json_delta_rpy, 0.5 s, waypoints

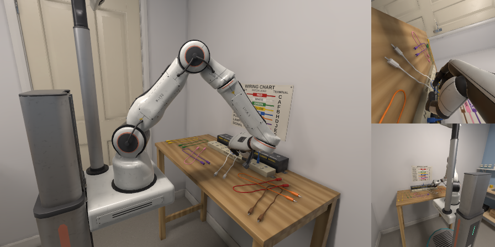R 619 -23 72, 58 31 -76, -18 95 25, 7, tips 25 46 155, 25 87 157, 9 62 105, -14 57 94, -30 55 85. Base. Camera -81 -642 472, 48 84 -24, 87 -50 1

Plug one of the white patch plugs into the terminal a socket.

{"arm": {"position": {"x": -50.8, "y": 22.6, "z": -3.0}, "rotation": {"roll": -9.1, "pitch": 28.8, "yaw": 13.8}, "grip": 0.06, "thumb": {"thumb_x": 0.0, "thumb_y": 0.1, "thumb_z": 0.0}, "index": {"index_x": -0.3, "index_y": -0.4, "index_z": -0.1}, "middle": {"middle_x": -0.4, "middle_y": 0.3, "middle_z": -0.5}, "ring": {"ring_x": 0.0, "ring_y": 0.1, "ring_z": -0.1}, "little": {"little_x": 0.5, "little_y": 0.0, "little_z": 0.2}}, "base": {"forward": 0.0, "left": 0.1, "turn_left": 0.0}}
